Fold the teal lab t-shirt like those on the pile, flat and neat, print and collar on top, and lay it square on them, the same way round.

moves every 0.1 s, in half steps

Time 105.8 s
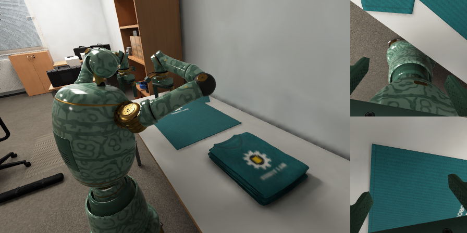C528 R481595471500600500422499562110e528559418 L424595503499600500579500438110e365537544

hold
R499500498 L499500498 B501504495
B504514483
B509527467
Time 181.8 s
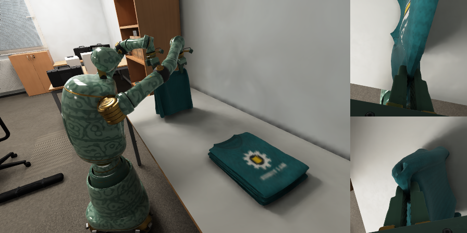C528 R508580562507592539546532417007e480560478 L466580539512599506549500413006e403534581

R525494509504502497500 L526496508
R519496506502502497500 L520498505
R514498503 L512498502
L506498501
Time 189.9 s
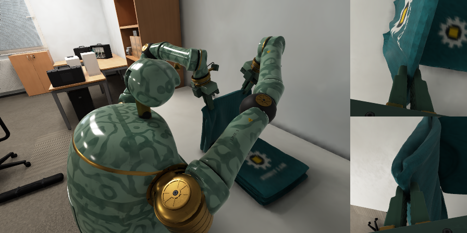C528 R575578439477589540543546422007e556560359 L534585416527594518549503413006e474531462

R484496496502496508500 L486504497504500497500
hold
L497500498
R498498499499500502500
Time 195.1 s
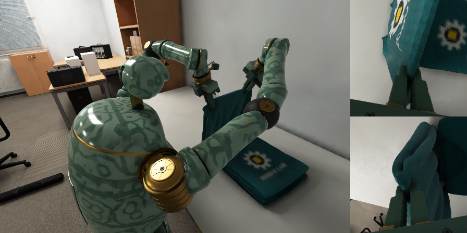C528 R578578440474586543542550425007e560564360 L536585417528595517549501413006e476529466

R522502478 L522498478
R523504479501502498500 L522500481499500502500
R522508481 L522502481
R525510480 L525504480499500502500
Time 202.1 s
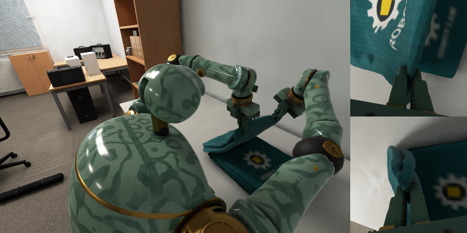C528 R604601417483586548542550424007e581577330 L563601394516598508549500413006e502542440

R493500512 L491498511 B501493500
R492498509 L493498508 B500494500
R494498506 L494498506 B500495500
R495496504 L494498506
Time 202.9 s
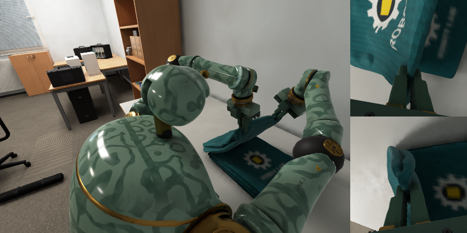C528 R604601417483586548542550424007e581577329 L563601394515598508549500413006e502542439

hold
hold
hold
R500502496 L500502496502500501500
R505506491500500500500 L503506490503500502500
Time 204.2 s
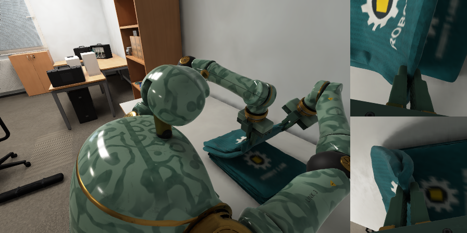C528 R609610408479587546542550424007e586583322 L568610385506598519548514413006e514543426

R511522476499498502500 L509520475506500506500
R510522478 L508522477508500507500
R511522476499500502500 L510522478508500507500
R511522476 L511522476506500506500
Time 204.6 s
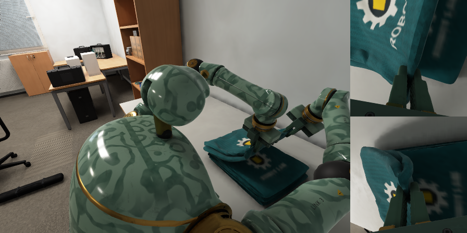C528 R612615403478587545542550424007e588586318 L570615380501597524548520414006e520545419

R510522478499498502500 L511522476506500506500
R509522480 L510524478508500507500
R510522478499500502500 L509524480508500507500
R510524478 L510524478506500506500
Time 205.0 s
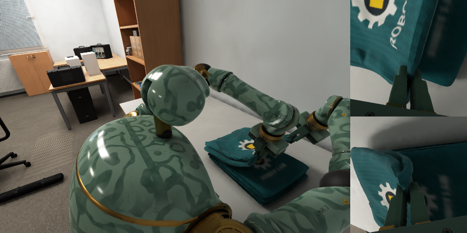C528 R614620399477587544542550424007e590589314 L572620376496596528547526416006e525548411

R510524478 L510522478506498506500
R510524478 L509524480508498507500
R509522480 L510524478506500506500
R509524480499498502500 L510524478506500506500e522534469
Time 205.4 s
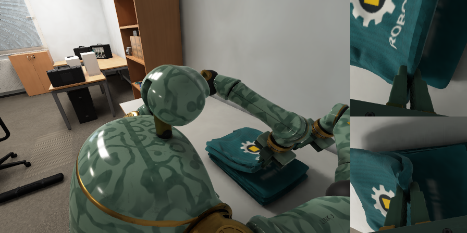C528 R616625395477587544542550424007e591593310 L575625372492594532546532417006e530552403

R509526480 L509526480506500506500e524542477
R509526480500500500500 L508526482504498505500e522544478
R509524480e501518482 L508524482505498503500e518544480
R506522481 L506524481505500503500e518548480
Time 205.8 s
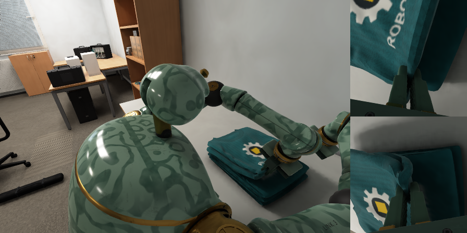C528 R618630391476587544542550424007e592596307 L577630368487593536545537419006e534561398

R508526482 L507528483505500503500e515546481
R509522484 L508522486503500502500
R504516489 L504516489502500501500
R501510494 L502510492502500501500e506522490
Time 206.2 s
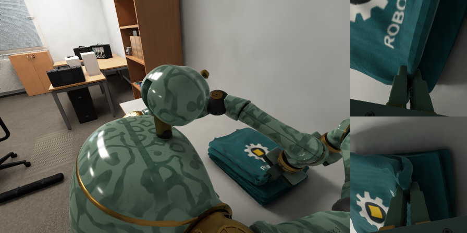C528 R620636388476587544542550424007e592599304 L578636365485591538545540420006e537568394

L500506496
R501502498
hold
hold
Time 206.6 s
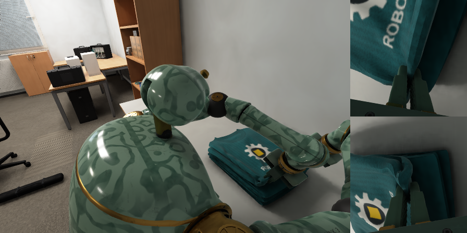C528 R620636388476587544542550424007e592600304 L579636365485591538544541420006e537570394

hold
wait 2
R497498496 L500500496497500501500
R498498495 L503502490e501512498
R499502493 L505502487496500500500e504518497
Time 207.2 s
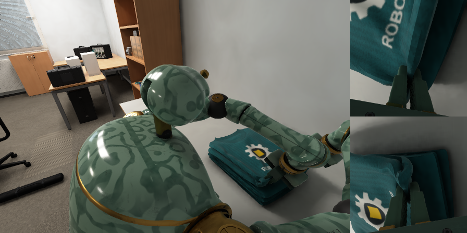C528 R620636387476587544542550424007e592600304 L579637364485592537544540420006e537571393

R501504494 L505504487496498500500e504520497
R499504493 L502506488496498500500
R499504493 L503506486497500498500
R499504493 L503504486497500498500
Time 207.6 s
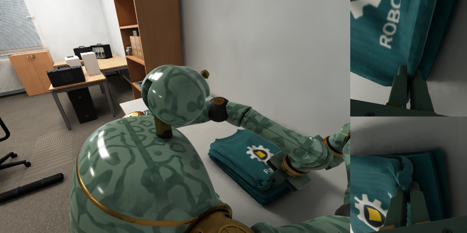C528 R621638386476587544542550424007e593601302 L580638361485593534545537419006e538574393

R499506493 L502506488
R499508493 L501508489498500499500
R501508494 L500508491497500498500
R501510494 L500508491
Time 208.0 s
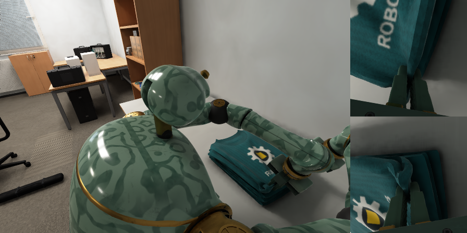C528 R621639384476587544542550424007e593602301 L581640359486594532546535418007e538576391

R498510495 L502510492
R498510495 L502510492
R500508496 L501508494
hold
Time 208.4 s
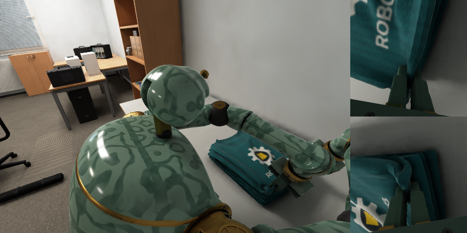C528 R621641384476586544542550424007e593603300 L581641358486594532545535418007e538577390

L499504497498500499500
hold
hold
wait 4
R501498498 L499496497
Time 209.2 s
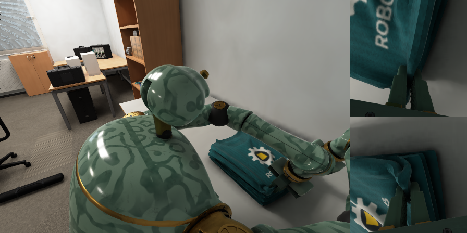C528 R621641384476586544542550425007e593603300 L581641358486594532545535418007e538578390

R501494498 L499492497
R499492497 L498490499
R498490499500500500517 L500490500
L500492500
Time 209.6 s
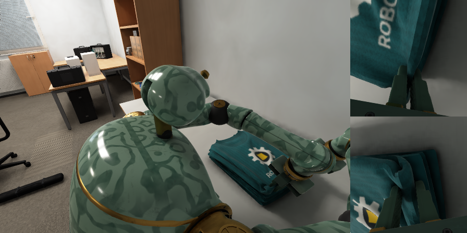C528 R621639383476586544542550424024e593603300 L581639358486594532546534418007e538576390

R500494500
hold
hold
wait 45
R497498498
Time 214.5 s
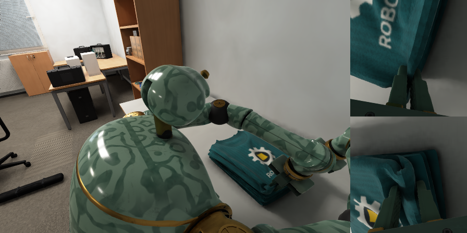C528 R621639383476586544542550424024e593602300 L581639358486594531546534418007e538576390

R490498494
R481498489
R477498485
R475500484
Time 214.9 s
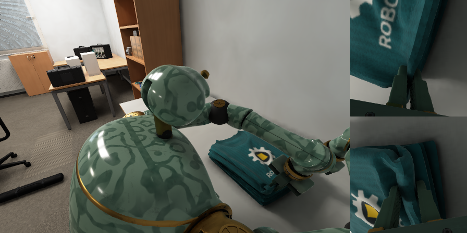C528 R617639381476586544542550424024e594604296 L581639358486594531546534418007e538576390

R475500484
R477498485
R485500489
R495502497
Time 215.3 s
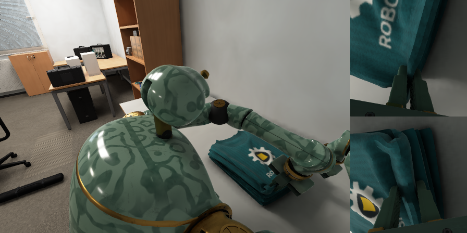C528 R614639379476586544542550425024e594606291 L581639358486594531546534418007e538576390

hold
hold
hold
R498500499498500499490
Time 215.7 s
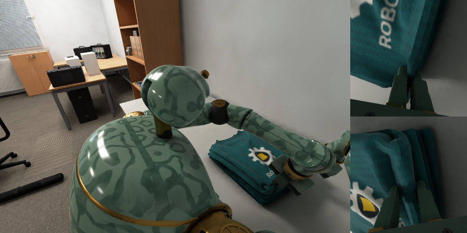C528 R614639379475586544542551425024e594606291 L581639358486594531546534418007e538576390

R498500499498500499490
R498498499500500500493
R498498499500500500493
hold
hold
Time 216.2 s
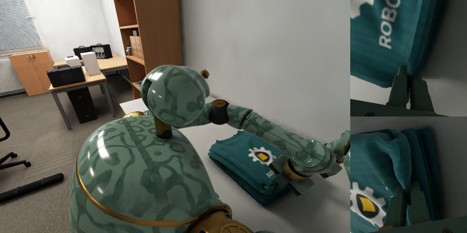C528 R614639379476587543542550424008e594606291 L581639358486594531546534418007e538576390

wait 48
L498498499500500500517
hold
hold
hold
hold
hold
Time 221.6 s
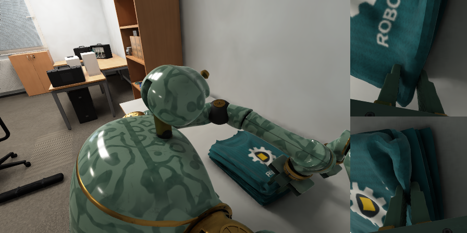C528 R614639379476587544542550424008e594606291 L581639357486594531546534418024e538576390

L503500502
L509500505
L513500510
L513498510
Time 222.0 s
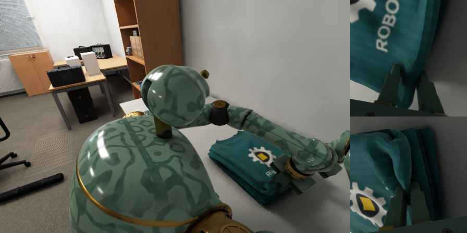C528 R614639379476587544542550424008e594606291 L583639359486594531546534418024e538577390

L513500510
L513502510
L511502509
hold
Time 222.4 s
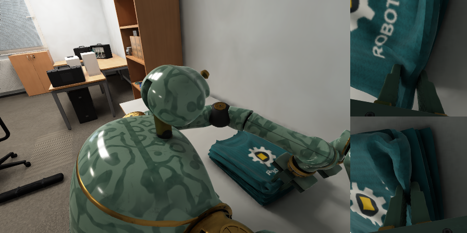C528 R614639379476587543542550424008e594606291 L586640361486594531546534418024e538578389

hold
hold
L500500500500500500490
L500500500500500500490
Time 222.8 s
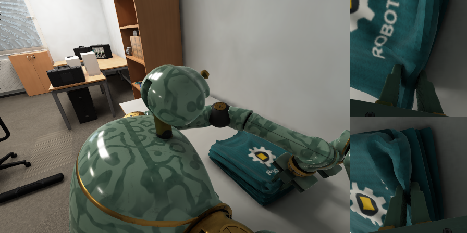C528 R614639379476587544542550424008e594606291 L586640361486594531546534418014e538578389

L500498500500500500490
L498498499500500500493
L498498499500500500494
hold
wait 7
